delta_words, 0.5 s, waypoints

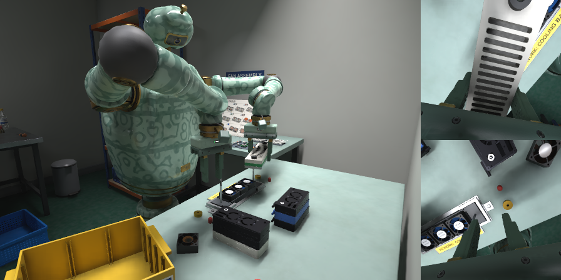R 2 255 653, 1 100 0, -82 1 -57, 37. L 178 258 844, 0 100 -1, -93 0 38, 56. Base. Camera 1179, 0 22 98, 100 1 0

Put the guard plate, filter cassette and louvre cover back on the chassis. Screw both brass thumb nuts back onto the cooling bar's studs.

R left 18 down 4 near 31 tipnear 1 ccw 45 L left 70 down 2 near 55 cw 14 close 14 B500500500
